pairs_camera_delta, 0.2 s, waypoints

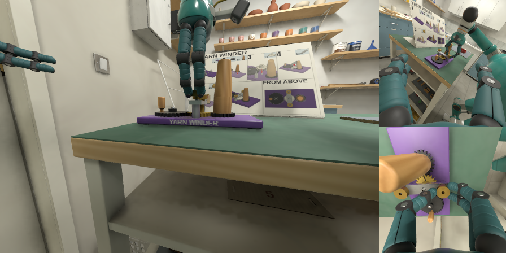R 13 -71 241, 1 98 18, -23 18 -96, 20, tips 0 -20 145, 12 17 146, -12 17 146. L -301 -153 214, 95 2 30, 30 -17 -94, 126, tips 0 75 145, 12 -74 147, -12 -74 147. Base. Camera 44, 0 -98 -18

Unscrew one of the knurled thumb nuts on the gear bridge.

R: position x=+0 y=+0 z=+0 rotation rx=-0.3 ry=-27.8 rz=-5.3 grip=-16 thumb thumb_x=+0 thumb_y=+9 thumb_z=-4 index index_x=+0 index_y=-5 index_z=-2 middle middle_x=+0 middle_y=-5 middle_z=-2 | L: position x=+0 y=+0 z=+0 | base forward=+0 left=+0 turn_left=+0.0
